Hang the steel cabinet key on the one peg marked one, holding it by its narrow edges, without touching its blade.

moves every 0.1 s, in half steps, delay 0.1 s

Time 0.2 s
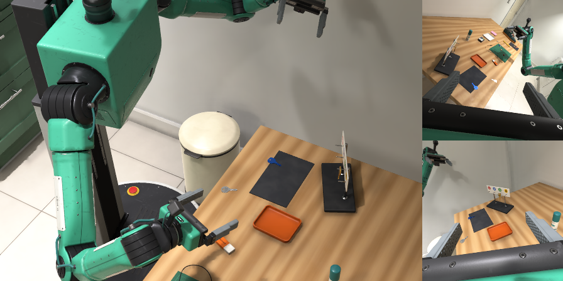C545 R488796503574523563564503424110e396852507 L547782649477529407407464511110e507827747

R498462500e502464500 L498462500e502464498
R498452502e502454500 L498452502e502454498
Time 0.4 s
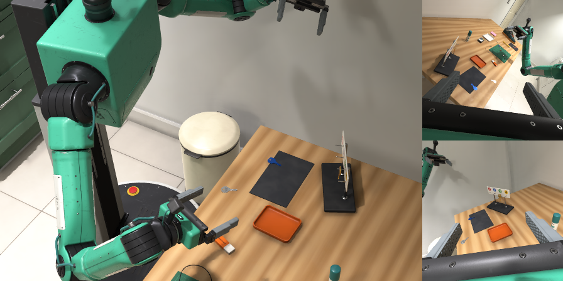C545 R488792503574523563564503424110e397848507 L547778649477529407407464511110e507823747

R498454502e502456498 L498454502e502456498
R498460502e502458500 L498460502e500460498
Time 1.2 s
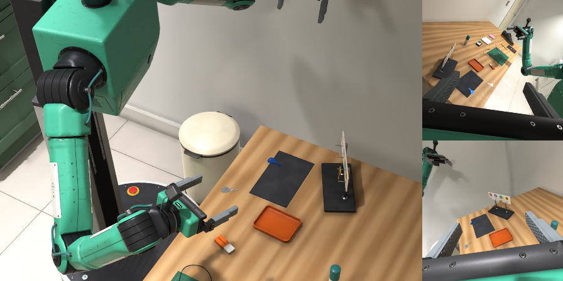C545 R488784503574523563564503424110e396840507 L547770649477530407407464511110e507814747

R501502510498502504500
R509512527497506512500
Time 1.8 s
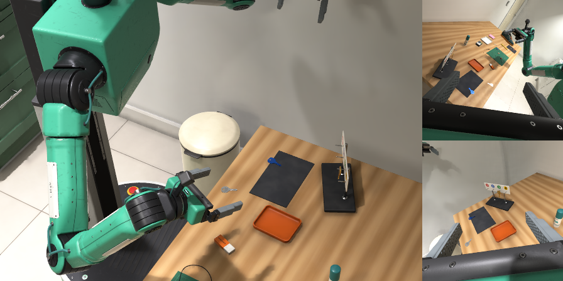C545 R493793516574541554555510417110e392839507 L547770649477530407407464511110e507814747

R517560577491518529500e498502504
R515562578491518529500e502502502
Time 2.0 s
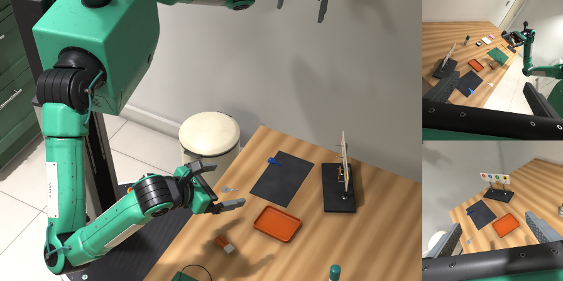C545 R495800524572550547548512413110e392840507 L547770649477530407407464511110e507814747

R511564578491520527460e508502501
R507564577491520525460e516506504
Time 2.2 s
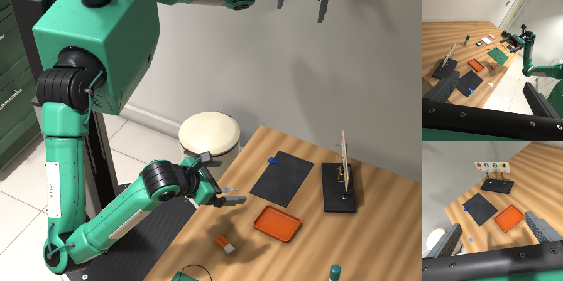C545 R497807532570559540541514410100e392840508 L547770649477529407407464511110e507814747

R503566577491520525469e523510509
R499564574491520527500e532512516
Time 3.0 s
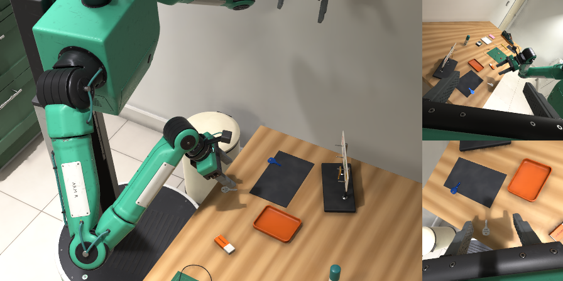C545 R495837563551586508504507400069e407845514 L547770649477529407407464511110e507814747

R482554546490520519500e549486494
R486542533492516515500e543488495
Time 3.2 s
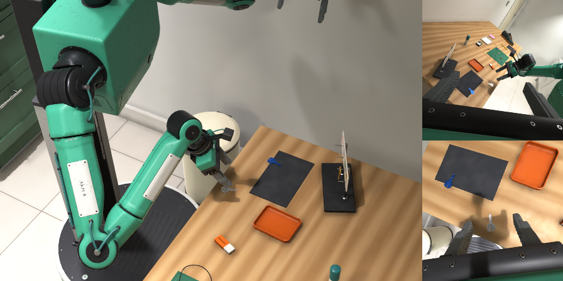C545 R493843568545589500495502400069e412843513 L547770649477529407407464511110e507814747

R490526519495510509500e529490495
R493510507e514494498
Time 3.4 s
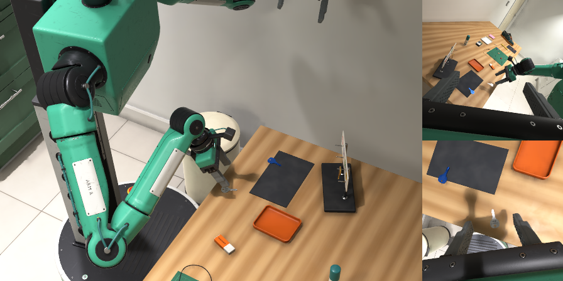C545 R493846571542591496491500400069e415842513 L547770649477529407407464511110e507814747

hold
hold
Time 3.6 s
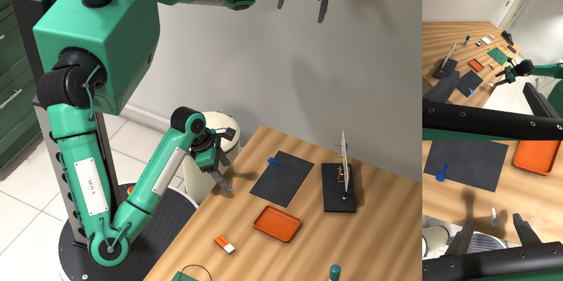C545 R492846571541591496491500400069e416842513 L547770649477529407407464511110e507815747

R498498500
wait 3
R496498500
hold
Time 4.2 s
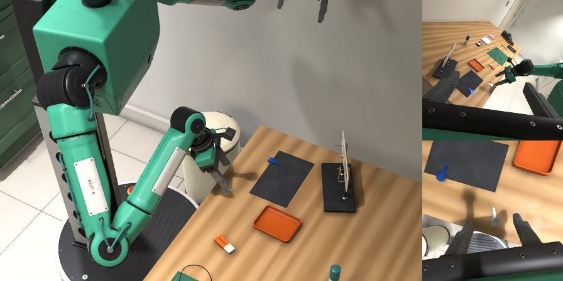C545 R492846571541591496491500400069e416842513 L547770649477529407407464511110e507815747

hold
hold
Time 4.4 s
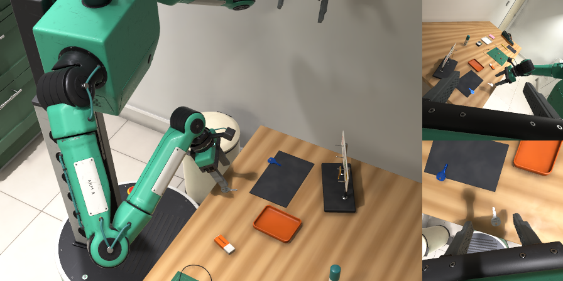C545 R492846571541591496491500400069e416842513 L547770649477529407407464511110e507815747

R500514498500500500462e496488485
R502530496e491476471
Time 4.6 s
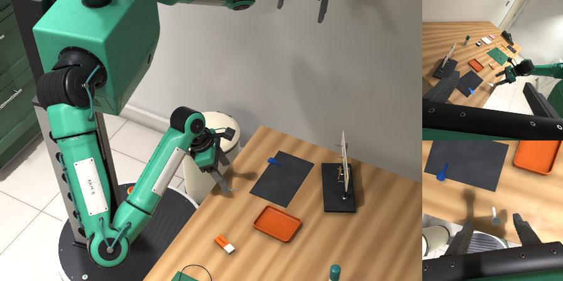C545 R492847571541591496491500400054e415841512 L547770649477529407407464511110e507814747

R500542496500498502500e488472464
R498544498e489476471
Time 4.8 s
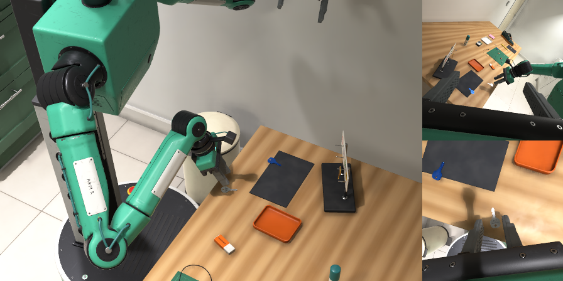C545 R493852570541591496491499400031e414838508 L547770649477529407407464511110e507814747

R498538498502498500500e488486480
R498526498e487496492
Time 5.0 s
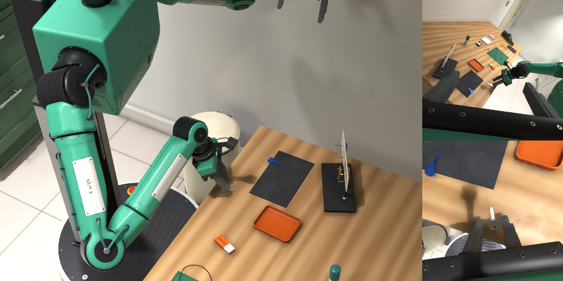C545 R493856570540591496492500400031e413836506 L547770649477529407407464511110e507815747

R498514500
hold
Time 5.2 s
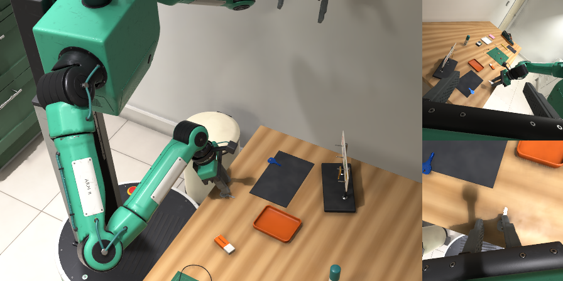C545 R493858570540591497492500400031e412836506 L547770649477529407407464511110e507814747

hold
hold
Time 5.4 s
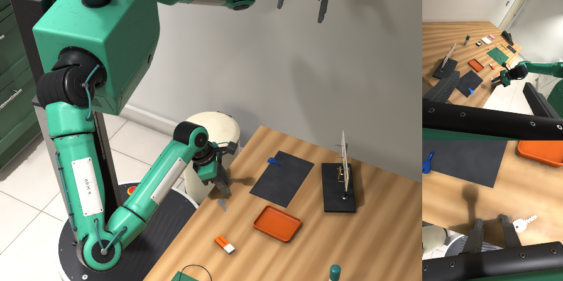C545 R493858570540591497492500400031e412836506 L547770649477529407407464511110e507814747

hold
R496494496500510500500
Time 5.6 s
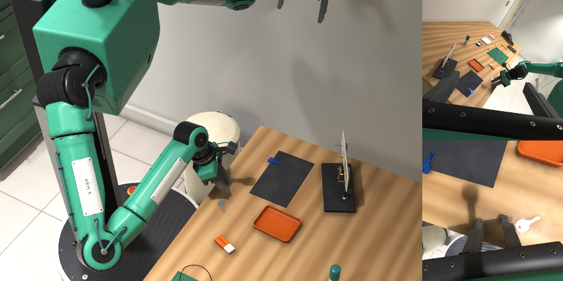C545 R493858570540591497492500400031e412836506 L547770649477529407407464511110e507814747

R497492492500520500500
R495490489500528500500e516500504
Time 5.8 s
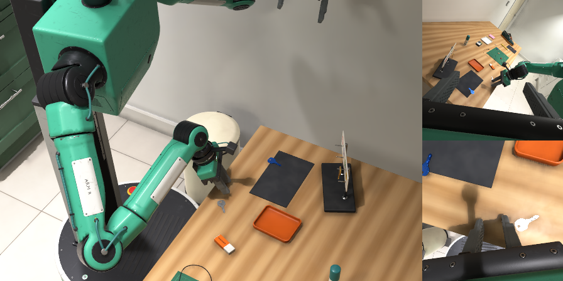C545 R493857569540591494485500401031e412837507 L547770649477529407407464511110e507814747

R495488487500534500500e525490497
R494488483498538500500e529484493
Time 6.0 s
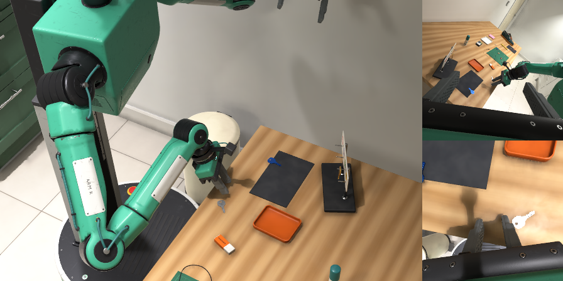C545 R492856568539591489473500404031e414836506 L547770649477529407407464511110e507814747

R494490481498538500500e529484493
R494492481500538500500e527484493
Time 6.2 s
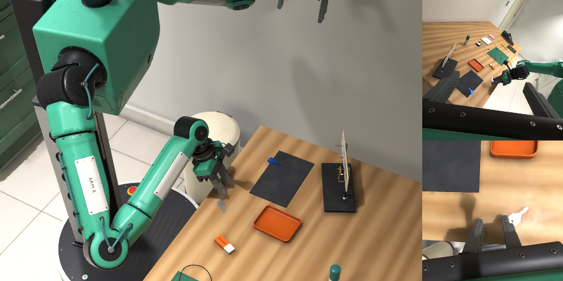C545 R492855566537591483459500409031e417835506 L547770649477529407407464511110e507814747

R494494481500538500500e525484493
R494496481500536500500e525484493
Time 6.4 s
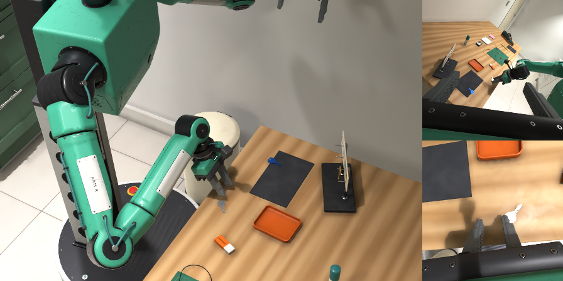C545 R491855564535591478447500415031e420833505 L547770649477529407407464511110e507814747

R492498483500536500500e523484493
R492498483500538500500e523484495
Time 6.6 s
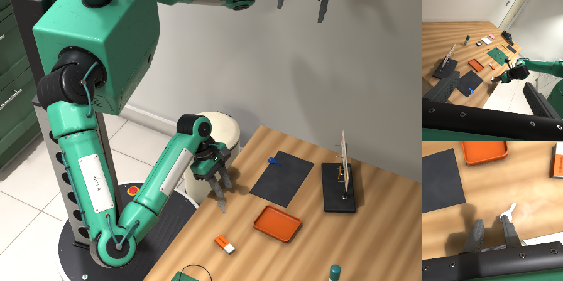C545 R491855562532591474436500423031e422831504 L547770649477529407407464511110e507815747

R492498483500538502500e523486497
R492502483500538502500e523486497
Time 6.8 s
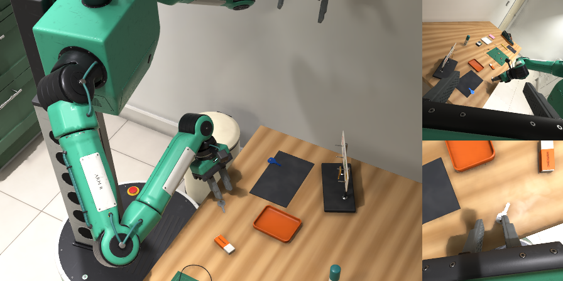C545 R490855560527591470426500433031e424830504 L547770649477529407407464511110e507814747

R494504485500536500500e523484495
R493504487500536500500e528470487
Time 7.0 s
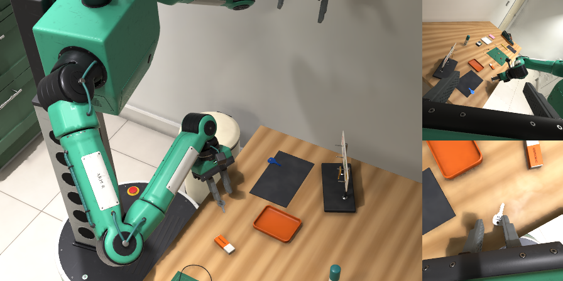C545 R490855559523591466417500444031e427828503 L547770649477529407407464511110e507814747

R493506487500538500500e534458482
R493506489500536500500e534456482
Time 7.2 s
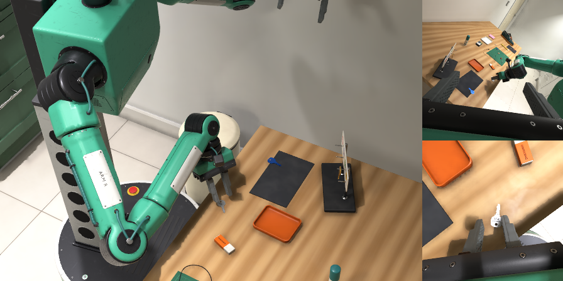C545 R489856557518591463410500456031e430824501 L547770649477529407407464511110e507814747

R493508491500534500500e530464487
R495506495500528500500e523476495
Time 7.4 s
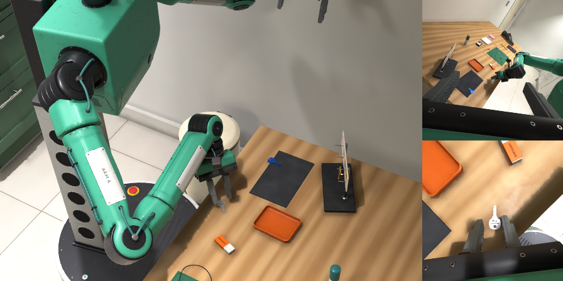C545 R489857557513591461405500468031e433820500 L547770649477529407407464511110e507814747

R496504498500520500500e516484498
hold
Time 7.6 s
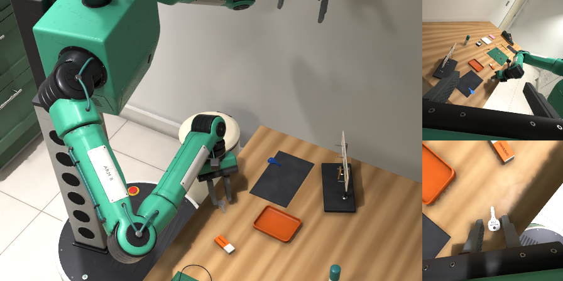C545 R489858556510591460403500475031e435818500 L547770649477529407407464511110e507814747

R498500500
hold
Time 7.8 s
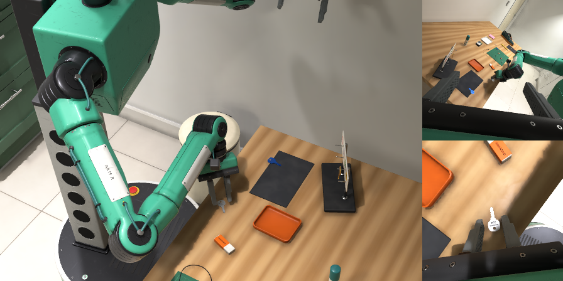C545 R489858556510591460403500476031e435818500 L547770649477529407407464511110e507814747

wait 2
R496502498502502500500e504492496
R496506498e505486493
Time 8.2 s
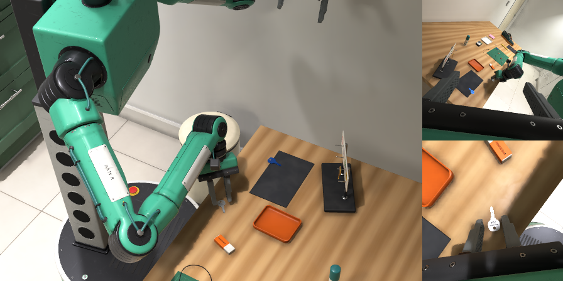C545 R488858556510591460403500477031e435817499 L547770649477529407407464511110e507814747

R498506498e507486495
R498506500e507486495
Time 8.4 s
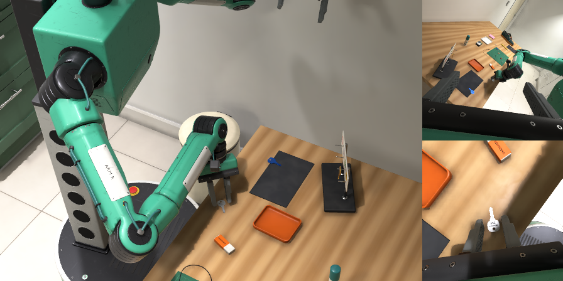C545 R488859556509591461403500477031e436816498 L547770649477529407407464511110e507814747

R498504500e509484495
R498504500e509484495
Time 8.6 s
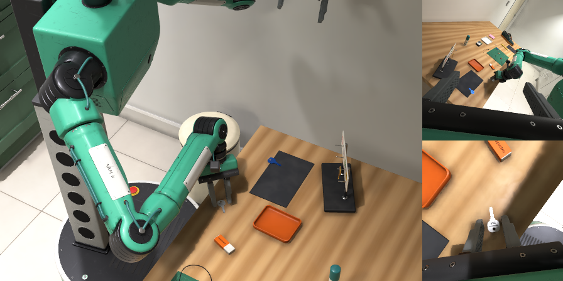C545 R488860556509591461403500477031e437814498 L547770649477529407407464511110e507814747

R498506500e507486495
R496506500e506486497
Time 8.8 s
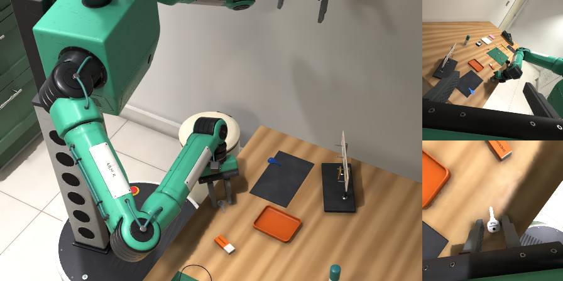C545 R489860556510591461403500477031e438813497 L547770649477529407407464511110e507814747

R498498500e500502500
hold
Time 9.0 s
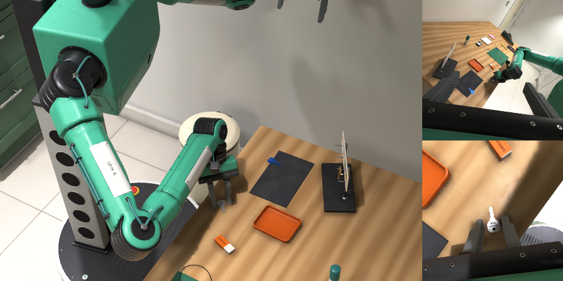C545 R489860556509591460403500477031e438812497 L547770650477529407407464511110e507814747

hold
hold
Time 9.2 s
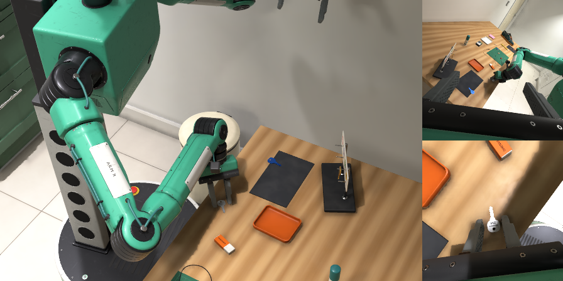C545 R489860556509591461403500477031e438813497 L547770649477529407407464511110e507815747

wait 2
R496500498500500500485
hold
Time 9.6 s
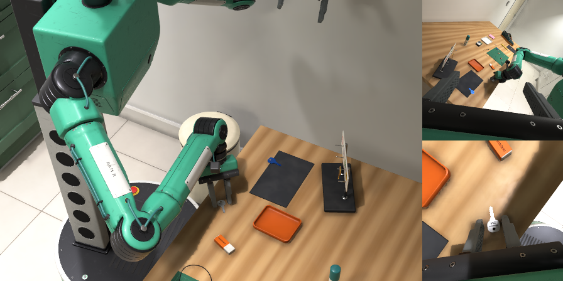C545 R489860556509591461403500477031e437813497 L547770649477529407407464511110e507815747

R498500500e506488497
Re508486497
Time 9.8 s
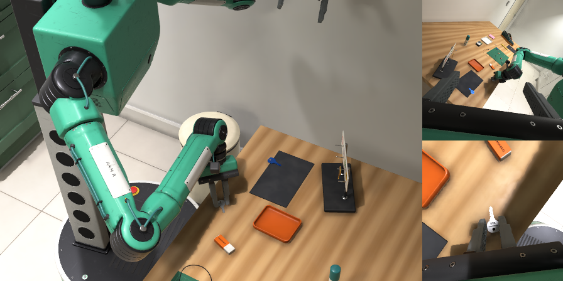C545 R488860556509591461403500477021e438812497 L547770649477529407407464511110e507814747

hold
R498500500500500500494
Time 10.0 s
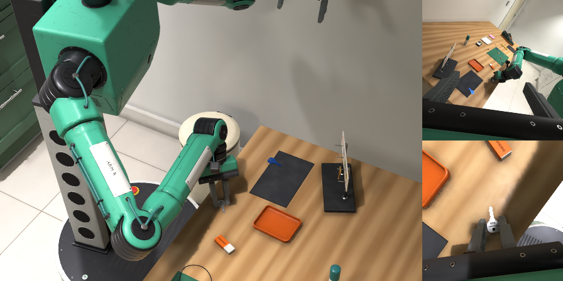C545 R489860556509591461403500477021e438811497 L547770649477529407407464511110e507814747

hold
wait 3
R498488500e506488497
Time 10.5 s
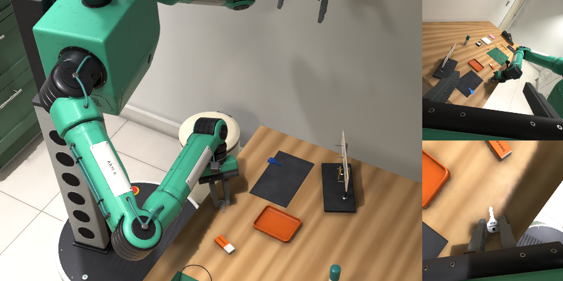C545 R489860556509591460403500477021e438811497 L547770649477529407407464511110e507814747

R498474500e513476493
R498454498e523452489
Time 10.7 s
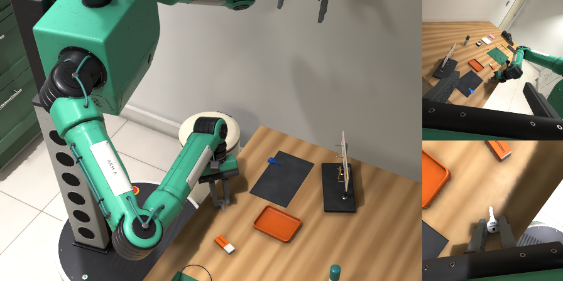C545 R489858556509591461403500477021e440809496 L547770649477529407407464511110e507814747

R496446500e528436485
R498462500e521452490
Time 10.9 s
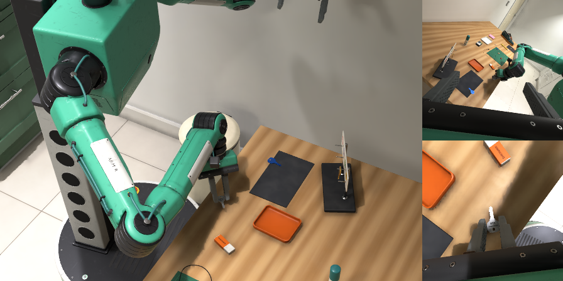C545 R488852556510591460403500477021e443802495 L547770649477529407407464511110e507814747

R498486500
hold
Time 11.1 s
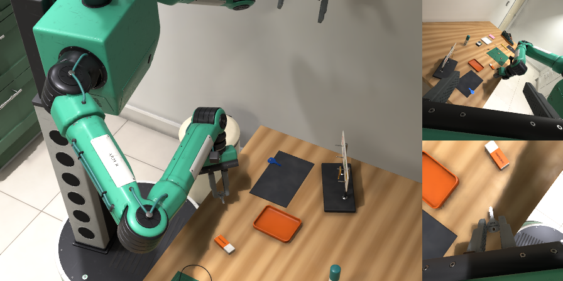C545 R488850556509591461403500477021e444800494 L547770650477529407407464511110e507815747

hold
R504494502500488502500e510480499
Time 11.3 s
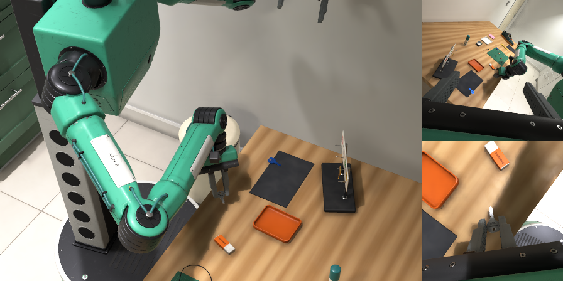C545 R488850556509591461403500477021e443800494 L547770649477529407407464511110e507815747

R511490505499472506500e522454499
R519486508497458510500e533430496
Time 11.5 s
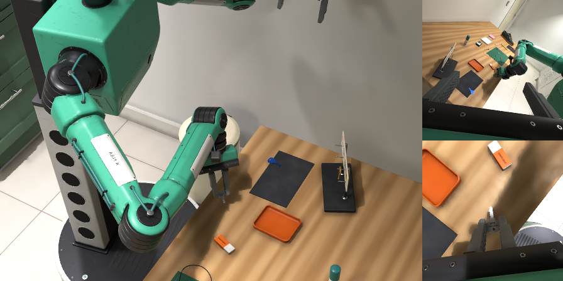C545 R490849557511591461405498468021e446795494 L547770649477529407407464511110e507814747

R523484509497450512500e528438499
R527482511497446512500e522454503
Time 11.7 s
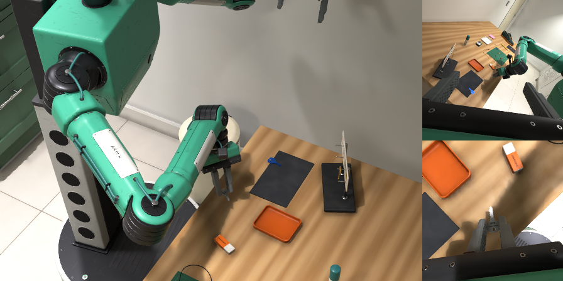C545 R493848558514591462413493451021e449788494 L547770649477529407407464511110e507814747

R529484513495446509500
R530484516493444509500
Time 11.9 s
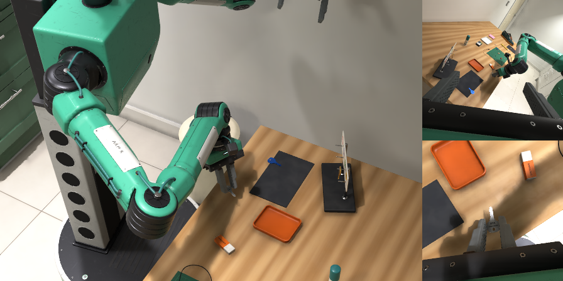C545 R496846559518591464425489435021e451785494 L547770649477529407407464511110e507814747

R530484518493444509500
R532484518493446509500
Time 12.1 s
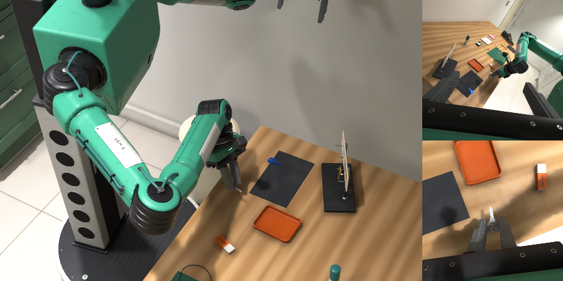C545 R499845561522591465441484421021e453782495 L547770649477529407407464511110e507814747

R532486518491446509500
R532484518491444509500
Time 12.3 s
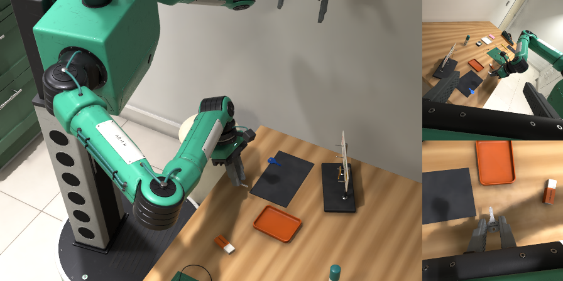C545 R503843563525591467458479412021e455779496 L547770649477529407407464511110e507814747

R532484520489446507500e521466511
R534486520487446507500
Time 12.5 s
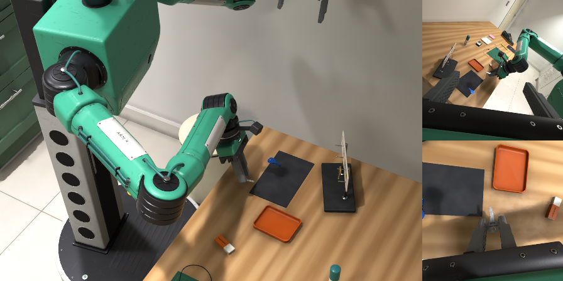C545 R507842565529590469477475406021e457776497 L547770649477529407407464511110e507815747

R534486522487446507500
R534486522487446507500e516488514
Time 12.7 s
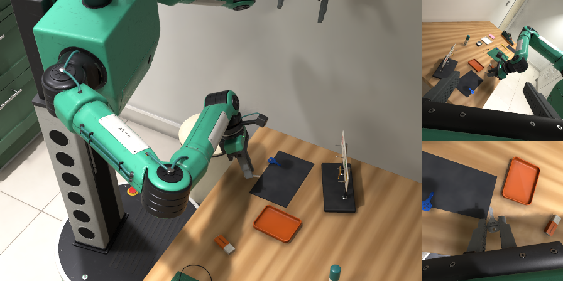C545 R511840568533590470497470405021e460773499 L547770650477529407407464511110e507815747

R534488522485446506500e518490516
R534488520483446506500
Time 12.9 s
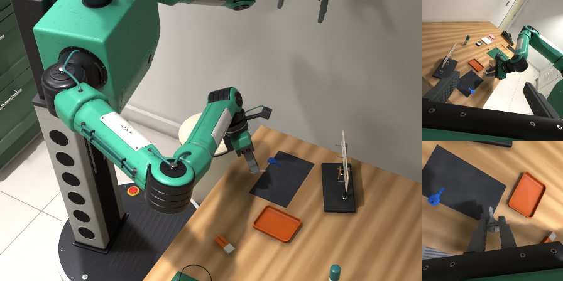C545 R515839570536589472517465408021e462772501 L547770649477529407407464511110e507814747

R534488520483446504500
R532488520481446504500
